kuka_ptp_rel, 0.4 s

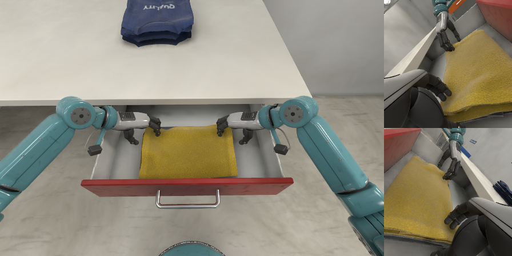R joints 33 27 -25 103 58 -72 -36, 508 -129 704, 5 10 -99, 43 90 11, 57, tips 15 11 125, 21 83 126, 4 83 126. L joints 37 38 -33 104 65 -63 -31, 508 151 704, 5 -10 -99, -45 89 -11, 57, tips 15 -11 125, 22 -83 125, 4 -83 125. Torso joints 179. Base. Head 0 56. Camera 197 0 1219, 56 0 -83, 0 -100 0

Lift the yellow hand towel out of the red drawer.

R: PTP_REL {A1 0.28, A2 -0.52, A3 -0.40, A4 -0.78, A5 -0.36, A6 0.33, A7 -0.20}
R: GRIP(48.1)
R: SET_thumb({thumb_x 0.1, thumb_y 3.8, thumb_z -0.2})
R: SET_index({index_x 0.0, index_y -4.1, index_z -0.5})
R: SET_middle({middle_x 0.0, middle_y -3.1, middle_z 0.0})
L: PTP_REL {A1 -0.52, A2 -0.58, A3 0.01, A4 -0.90, A5 0.17, A6 1.37, A7 -1.18}
L: GRIP(48.0)
L: SET_thumb({thumb_x 0.2, thumb_y -3.7, thumb_z 0.0})
L: SET_index({index_x -0.9, index_y 3.5, index_z 0.0})
L: SET_middle({middle_x 0.0, middle_y 3.4, middle_z 0.0})
